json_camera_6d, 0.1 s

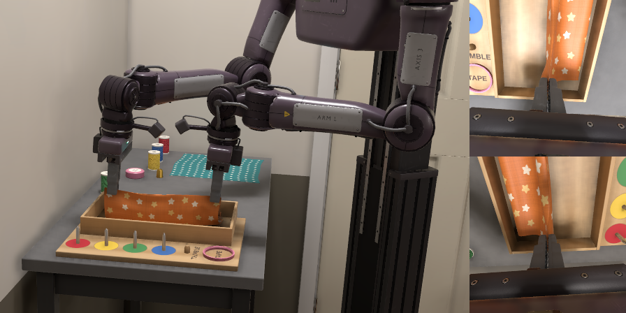R -261 68 1393, -12 95 30, -7 29 -95, 2. L -41 83 1381, -13 95 30, 8 -29 95, 2. Base. Camera 522, 6 -97 -26
{"right": {"position": [-0.261, 0.068, 1.393], "rotation": [0.990, 0.136, -0.036, -0.074, 0.289, -0.954], "gripper": 0.002}, "left": {"position": [-0.041, 0.083, 1.381], "rotation": [-0.989, -0.143, 0.035, 0.076, -0.291, 0.954], "gripper": 0.002}, "base": [0.000, 0.000, 0.000]}

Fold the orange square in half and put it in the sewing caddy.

{"right": {"position": [-0.264, 0.090, 1.378], "rotation": [0.989, 0.142, -0.032, -0.076, 0.314, -0.946], "gripper": 0.001}, "left": {"position": [-0.044, 0.106, 1.366], "rotation": [-0.987, -0.158, 0.030, 0.078, -0.308, 0.948], "gripper": 0.000}, "base": [0.000, 0.000, 0.000]}
